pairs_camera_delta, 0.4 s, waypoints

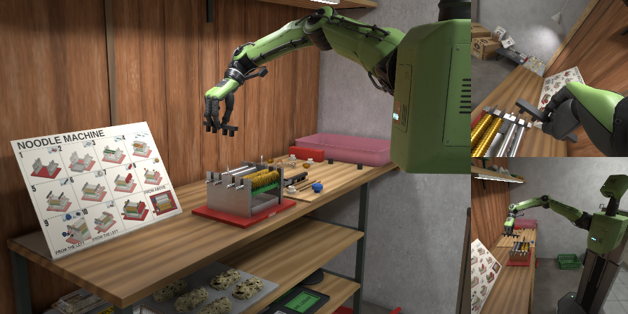R -47 -96 1365, -5 98 19, -76 8 -65, 8, tips 16 34 124, 24 57 125, 6 57 125, -10 43 55. Base. Camera 469, 0 -98 -22

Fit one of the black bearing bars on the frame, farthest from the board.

position x=+30 y=+58 z=-55 rotation rx=-5.6 ry=-12.9 rz=-7.2 grip=-8 thumb thumb_x=+1 thumb_y=+15 thumb_z=-5 index index_x=-1 index_y=-8 index_z=-3 middle middle_x=+0 middle_y=-7 middle_z=-3 ring ring_x=+0 ring_y=+0 ring_z=+0
